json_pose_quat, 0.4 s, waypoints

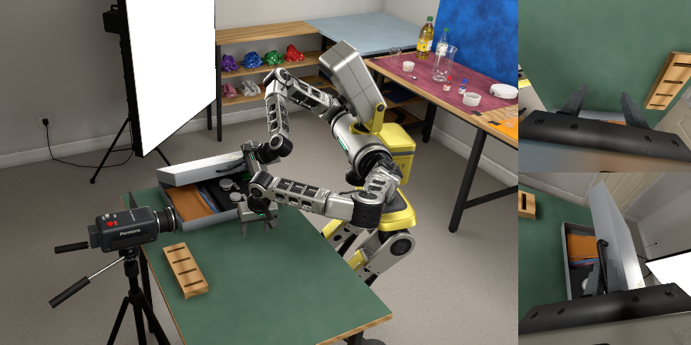R 494 -18 206, 71 -37 -60, 20 -71 68, 10. L 462 259 153, 3 -24 -97, 99 11 0, 60. Base. Camera 684 1430 1130, -16 -83 -54, -98 17 3
{"right": {"position": [0.494, -0.018, 0.206], "rotation": [0.302, 0.863, 0.233, 0.332], "gripper": 0.010}, "left": {"position": [0.462, 0.259, 0.153], "rotation": [0.092, 0.661, 0.741, -0.081], "gripper": 0.060}, "base": [0.000, 0.000, 0.000]}

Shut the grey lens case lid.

{"right": {"position": [0.487, 0.004, 0.158], "rotation": [0.325, 0.855, 0.241, 0.325], "gripper": 0.007}}
